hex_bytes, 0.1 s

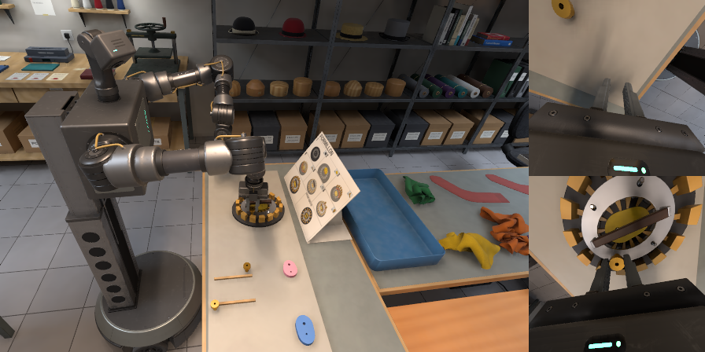R 8 830 859, 0 100 0, 100 0 0, 24. L -131 819 1080, 0 100 0, -92 0 -40, 24. Base. Camera 904, 4 61 79, 100 -7 0

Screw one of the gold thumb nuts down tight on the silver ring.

8008008007FF7FFA94DF0800800800800800800C88800800800
